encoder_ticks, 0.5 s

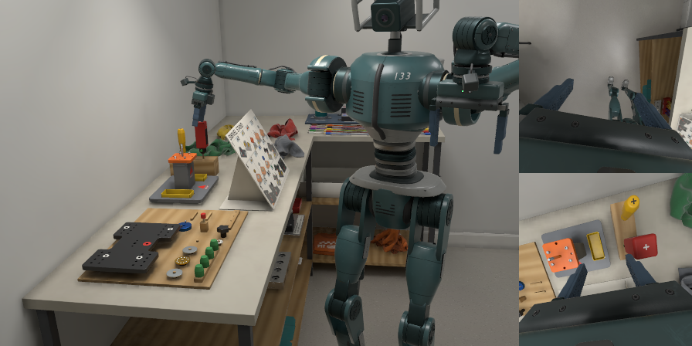R joints 100 129 -84 81 77 -89 15, 73 -764 247, 10 -22 -97, -90 -43 0, 70. L joints 131 51 -116 86 -66 99 -149, 476 325 392, 0 0 -100, 0 -100 0, 110. Torso joints 490. Base. Camera 1488 565 673, -76 -56 -32, -58 81 -4
3188,3514,1092,2973,2929,1036,2222,70,3537,2631,729,3023,1295,3175,348,110,490,0,0,2048

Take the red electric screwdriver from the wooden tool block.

3169,3533,1125,2845,2942,1041,2081,70,3537,2631,729,3022,1295,3176,348,110,490,0,0,2048
